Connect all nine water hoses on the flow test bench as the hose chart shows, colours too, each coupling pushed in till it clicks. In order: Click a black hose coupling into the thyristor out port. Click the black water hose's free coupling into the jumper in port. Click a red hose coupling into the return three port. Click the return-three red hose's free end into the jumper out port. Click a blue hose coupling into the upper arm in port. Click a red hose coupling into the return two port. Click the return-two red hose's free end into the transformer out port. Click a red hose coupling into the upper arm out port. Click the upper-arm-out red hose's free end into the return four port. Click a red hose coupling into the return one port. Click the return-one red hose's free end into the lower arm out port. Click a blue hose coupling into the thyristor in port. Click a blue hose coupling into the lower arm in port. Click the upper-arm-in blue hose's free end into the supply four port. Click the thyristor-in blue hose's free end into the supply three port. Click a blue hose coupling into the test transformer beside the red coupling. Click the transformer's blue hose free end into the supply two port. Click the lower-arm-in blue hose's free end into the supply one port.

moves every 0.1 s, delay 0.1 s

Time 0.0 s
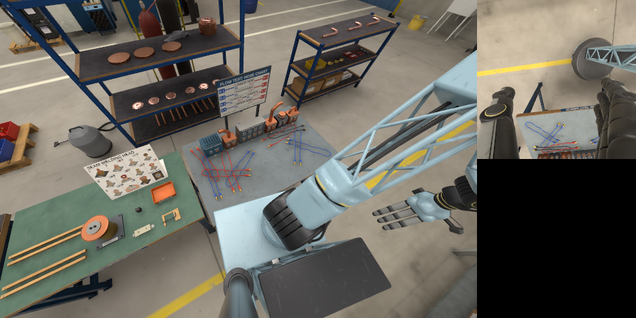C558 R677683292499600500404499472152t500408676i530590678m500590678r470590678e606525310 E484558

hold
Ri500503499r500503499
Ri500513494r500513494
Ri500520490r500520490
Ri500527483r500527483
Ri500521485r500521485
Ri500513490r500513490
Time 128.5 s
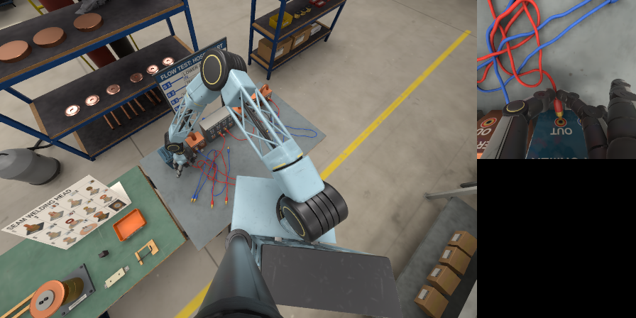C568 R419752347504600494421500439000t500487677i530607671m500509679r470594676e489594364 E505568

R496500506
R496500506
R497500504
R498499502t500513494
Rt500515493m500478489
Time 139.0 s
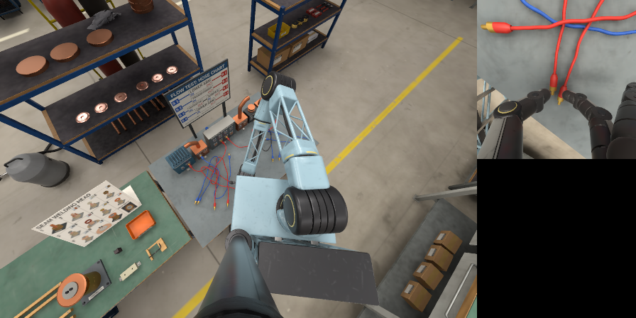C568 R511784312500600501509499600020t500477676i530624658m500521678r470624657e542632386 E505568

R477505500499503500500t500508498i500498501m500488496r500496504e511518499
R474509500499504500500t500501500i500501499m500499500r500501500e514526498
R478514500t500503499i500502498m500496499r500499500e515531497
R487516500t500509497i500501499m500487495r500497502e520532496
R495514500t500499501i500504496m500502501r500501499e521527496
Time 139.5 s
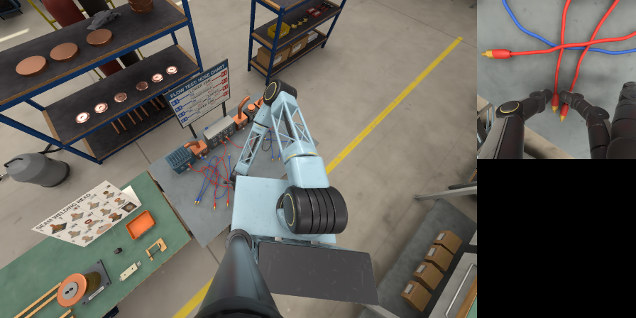C568 R501789312501600499513500599009t500482675i530621660m500514676r470622660e547641385 E505568

R500508500m500507503e514516497
R500503501501501501500i500505496m500511504r500505496e506506499
Ri500503497m500505502r500505496
R500501500t500497502i500504496r500504496
R500501500500500500500t500496502
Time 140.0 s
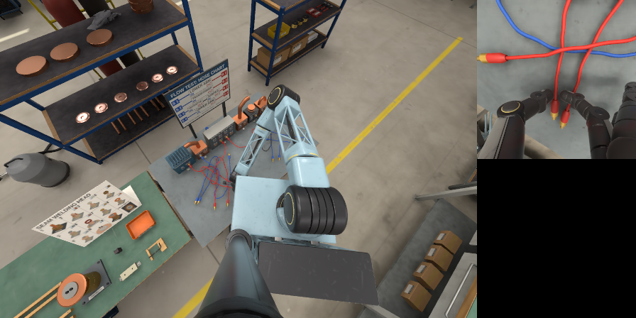C568 R500792312500600500513500599010t500483675i530622659m500517677r470622659e553648385 E505568

Rr500503497
Rt500495502m500502501r500504496
R501501500t500501501m500498500r500503497
R501500500t500503501m500496501e509505499
R502500500t500504500e515509498
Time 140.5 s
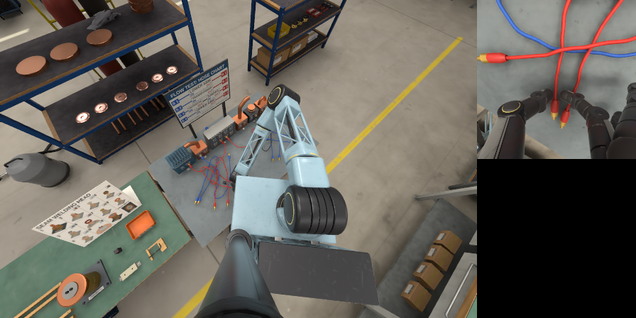C568 R500791312500600500513500599010t500483676i530625657m500516678r470621660e553648385 E505568

R502501500t500505500m500495500e516511497
R501502500t500505500m500494500e512509498
Rt500505500m500494500
Rt500505500m500493499
Rt500503500m500492499
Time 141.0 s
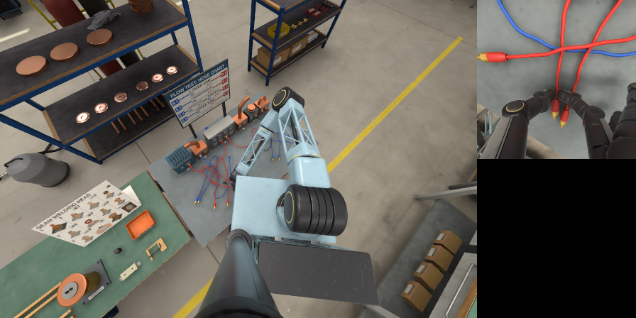C568 R501791312500600500513500599001t500487676i530625657m500512679r470621661e559652384 E505568

Rt500508496i500498502m500486494r500503497
Rt500516492i500494505m500474487r500499500
Rt500523488i500493506m500465480r500496503
Ri500492506r500494505
R500499499i500492506r500495503
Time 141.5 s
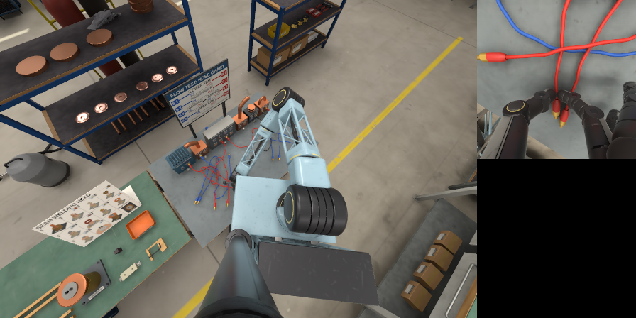C568 R501791312500600500513500599000t500488676i530619662m500511679r470614666e559652384 E505568

R499493499i500492506r500497502
R497485500i500492505r500497502
R496480500i500492505r500493504
R496479500i500492505r500495503
R498482501i500492505r500496502
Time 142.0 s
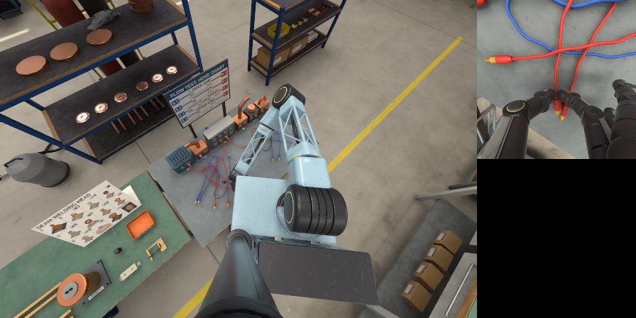C568 R499785312500600500513500599000t500488676i530607670m500511679r470606671e559648384 E505568

R498486501i500492504r500495502
R499493500i500493503
Ri500495502r500495503
Ri500497502r500494503
Ri500498501r500495502
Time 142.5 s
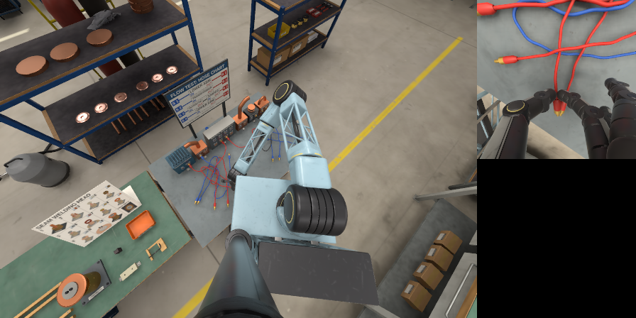C568 R499780312500600500514500599000t500488676i530596675m500511679r470599675e559644385 E505568

Rr500498501
Rr500499500
hold
hold
R495493506
